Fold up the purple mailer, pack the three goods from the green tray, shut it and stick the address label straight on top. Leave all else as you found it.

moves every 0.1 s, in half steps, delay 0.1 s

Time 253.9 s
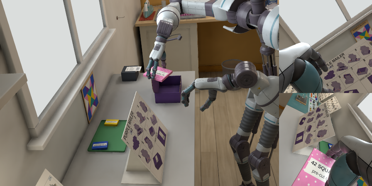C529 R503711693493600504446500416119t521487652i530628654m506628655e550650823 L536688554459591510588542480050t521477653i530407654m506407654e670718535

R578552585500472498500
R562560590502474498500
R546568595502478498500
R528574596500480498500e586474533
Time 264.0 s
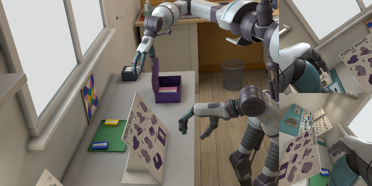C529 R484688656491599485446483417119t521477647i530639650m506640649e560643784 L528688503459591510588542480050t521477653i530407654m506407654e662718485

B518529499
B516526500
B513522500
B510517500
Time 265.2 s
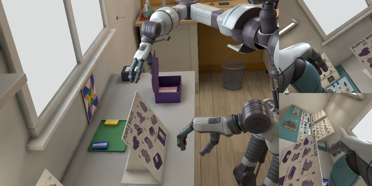C529 R481688635491599485446483418119t521477647i530639650m506640649e557643762 L525687482459591510588542479050t521477653i530407654m506407654e659718463

hold
hold
hold
hold
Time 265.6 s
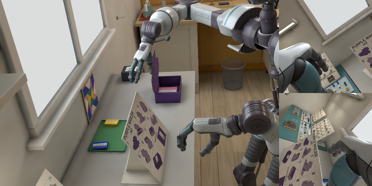C529 R481688634491599486446483417119t521477647i530639650m506640649e557643762 L525688482459591510588542479050t521477653i530407654m506407654e659718463

Ri500503498
Rt500503502i500499500m500497501
Rt500507504i500494502m500494503
Rt501509505i500493503m500492505
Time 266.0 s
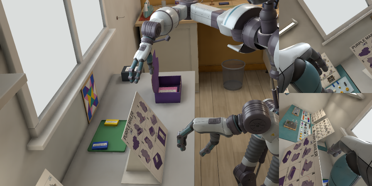C529 R481688634491599485446483417119t521478647i529635651m506638649e557643762 L525688482459591510588542479050t521477653i530407654m506407654e659718463

Rt501509504m500493504
Rt500504502
Rm500498501
hold
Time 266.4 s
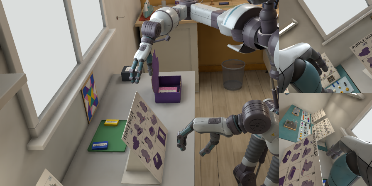C529 R481688635491599485446483418119t522486652i529630654m506631654e557643762 L525688482459591510588542479050t521477653i530407654m506407654e659718463

R496500500t500502501i500499501m500497501
R460502497504492500500t500505501i500495501m500494500
R415506492506484500500t500509501i500492501m500491500
R393530487508482499500t500511501i500491501m500490500
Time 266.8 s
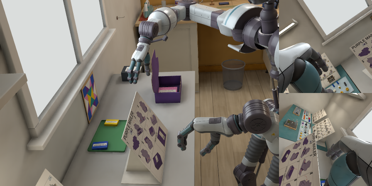C529 R476688634491599487449484415117t521489652i529626654m506626654e555644761 L525687482459591509588542479050t521477653i530407654m506407654e659718463

R391556485508482499500t500512501i500490500m500489500
R401574483510480501500i501490500m500489500
R412582480510476503500i501490500m500489500
R426590473510474505500t500501498i500490500m500495500e432536436
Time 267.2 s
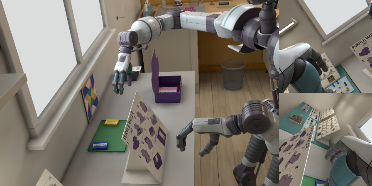C529 R454700631494599492463490408090t522503655i530613655m506613654e537652749 L524688482459591509588542479050t521477653i530407654m506407654e659718463

R435598464510474505500t500504499i500496500m500495500
R443602458508476505500t500508500i500496500m500496500
R449606457506478506500t500501500i500499500m500498500
R447604459505480508500t500507501i500493500m500496500
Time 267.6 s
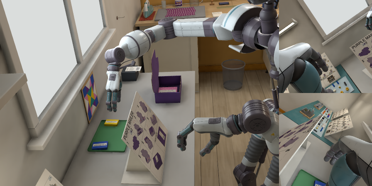C529 R441722624493600497481495402078t522508654i530606655m506606654e524661735 L525688482459591509588542479050t521477653i530407654m506407654e659718463

R443600460505482508500t500501500i500499500m500499500e455546429
R439600464504486506500t500503500e459544425
R434598468502490506500t500501499e463548420
R430598477500490504500t500504500i500497500m500498500e468550418
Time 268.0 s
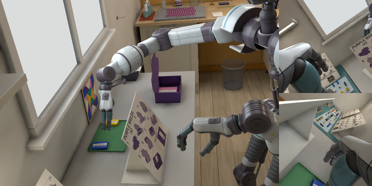C529 R428743616490599498494498400073t522510654i530604655m506605654e514672719 L525688482459591509588542479050t521477653i530407654m506407654e659718463

R435600484502492504500t500499500i500501500m499500500
R457566493502496504500t499500500
Rt500499500m500501500
R498496502
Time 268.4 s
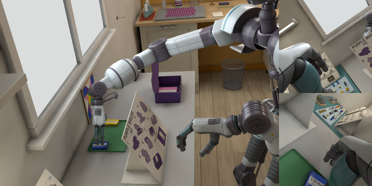C529 R417760613489599498500498400073t521511654i530604655m505604654e508682703 L524688482459591510588542479050t521477653i530407654m506407654e659718463

hold
hold
hold
R496500498
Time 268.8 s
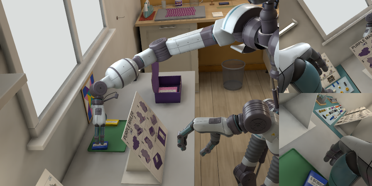C529 R417759613488599498499498400073t521511654i530605655m506604654e508682703 L525688482459591510588542479050t521477653i530407654m506407654e659718463

hold
hold
hold
hold
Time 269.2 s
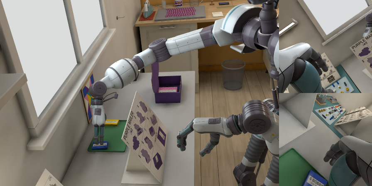C529 R417759613488599498499498400073t521511654i530605655m506605654e508682703 L525688482459591510588542479050t521477653i530407654m506407654e659718463

R498500500
R494508500500500498500
R486524501500498496500
R478540503499498492500
R472544502499498492500
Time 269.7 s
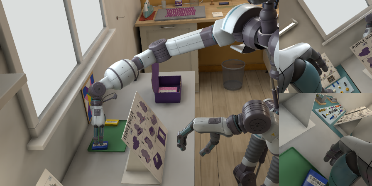C529 R415761613489599498500498400073t521511654i530605655m506605654e507683701 L525688482459591510588542479050t521477653i530407654m506407654e659718463

R476540502501500492500
R488534503502500496500
R496528504
R500522504
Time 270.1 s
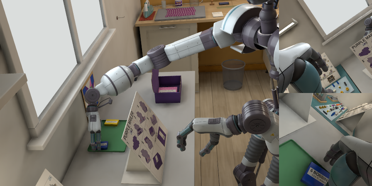C529 R411770614495600498500498400073t521511654i530605655m506605654e505687690 L524688482459591510588542479050t521477653i530407654m506407654e659718463

R500514502
hold
R498502500
hold
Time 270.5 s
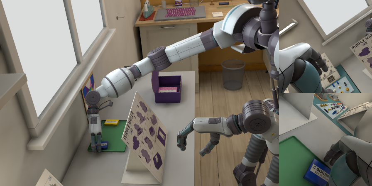C529 R411773615494600498500498400073t521511654i530605655m506605654e505689689 L525688482459591510588542479050t521477653i530407654m506407654e659718463

hold
hold
hold
R502500502
hold
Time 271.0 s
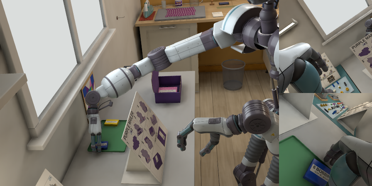C529 R411773615494600498500498400073t521511654i530605655m506605654e505689689 L525688482459591510588542479050t521477653i530407654m506407654e659718463

R502498500
hold
R500500500
hold
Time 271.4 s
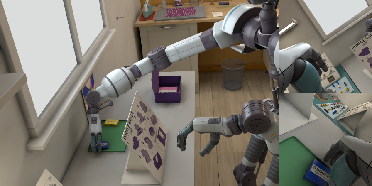C529 R411773615494600498500498400073t521511654i530605655m506605654e505689689 L525688482459591510588542479050t521477653i530407654m506407654e659718463

R501502508e498494502
R499502516e499494508
R499500522
R502504524
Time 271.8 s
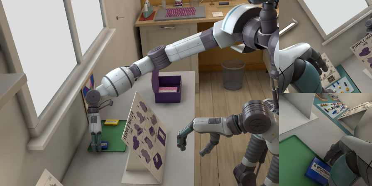C529 R411773617494600498500498400074t521511654i530606655m506605654e505688690 L525688482459591510588542479050t521477653i530407654m506407654e659718463

R500502526
R500504526i500497500
R499506514
R500510502i500496500
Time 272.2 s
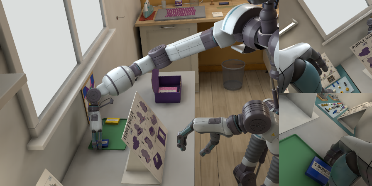C529 R411773622494600498500498400074t521511654i530607655m506605654e506688693 L525688482459591510588542479050t521477653i530407654m506407654e659718463

R500516496
R500520498t500500499i500498500
R500522500t500504500i500498500m500499500
Rt500507500i500497500m500498500
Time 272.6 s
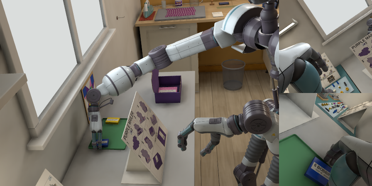C529 R411774621494600499500499400076t521509653i530605655m506605654e506688692 L525688482459591510588542479050t521477653i530407654m506407654e659718463

hold
Ri500496500m500498500
R500518502t501505500i500497500m500499500
R500508500t501504500
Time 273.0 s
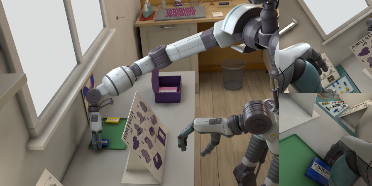C529 R411774621494600500500500400074t521509653i529606654m506603655e506688692 L525688482459591510588542479050t521477653i530407654m506407654e659718463

R500496498t501503500i500498500m500501500
R500488498
R500480502
R501482510t500499500i501500500m500502500
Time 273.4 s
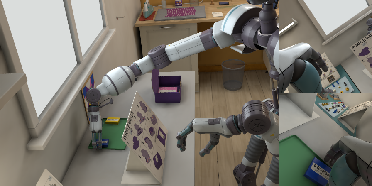C529 R411773621495600499500499400071t521512653i529605654m506603655e506688693 L524688482459591510588542479050t521477653i530407654m506407654e659718463

R501492518
R501502514i500501500
hold
hold
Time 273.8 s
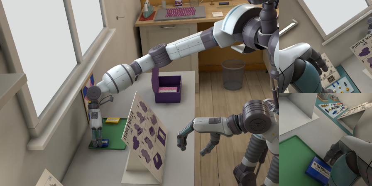C529 R411771624494600498500498400073t521511653i530605654m506605654e507687696 L525687482459591510588542479050t521477653i530407654m506407654e659718463

hold
R500504500
R499504508
R499504518500500498500 L500500500
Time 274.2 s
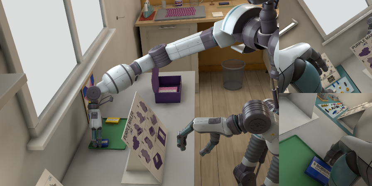C529 R411771624494600498500498400073t521511653i530605654m506605654e507687695 L525687482459591510588542479050t521477653i530407654m506407654e659718463

R500502526
R502502524
R501504512
R500508500
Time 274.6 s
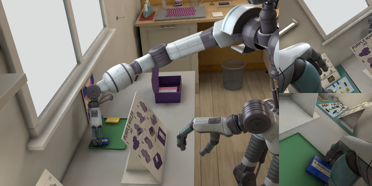C529 R411771628495600498500498400073t521511653i530605654m506605654e508687697 L525687482459591510588542479050t521477653i530407654m506407654e659718463

R500512494
R500514496
R500514500
R500512502
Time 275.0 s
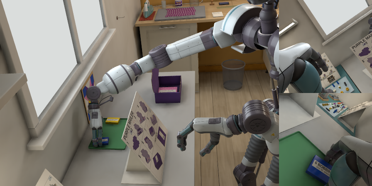C529 R411774627495600498500498400073t521511653i530605654m506605654e508689696 L525688482459591510588542479050t521477653i530407654m506407654e659718463

hold
hold
hold
R500508500
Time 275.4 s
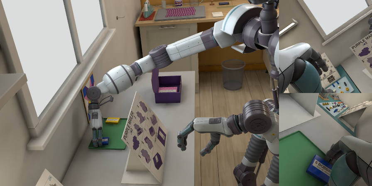C529 R411774628495600499500499400073t521512653i530605654m506605654e507689695 L525687482459591510588542479050t521477653i530407654m506407654e659718463

Rt500503501i500498500m500498500
Rt500506500i500494500m500495500
Rt500510500i500491500m500491500
Rt500512500i500489500m500490500
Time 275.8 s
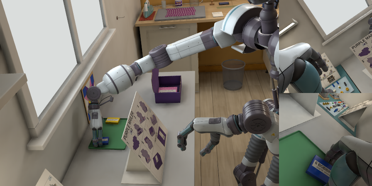C529 R411774628495600499500499400068t521513653i530602654m506602655e507689695 L525687482459591510588542479050t521477653i530407654m506407654e659718463

Rt501512500i500489500m500489500
Rt501511500i500489500m500489500
Rt501500500i500501500m499500500
Rt501505499i500499499m500501499
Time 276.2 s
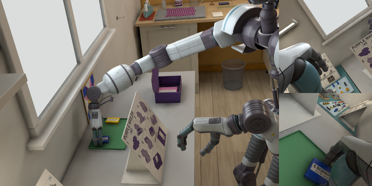C529 R411774628495600499500499400053t521517653i530591655m506591655e507688695 L525687482459591510588542479050t521477653i530407654m506407654e659718463

Rt501512499i500497499m500500499
Rt502516498i500493499m500496499
hold
Rt502516498i500491499m500494499
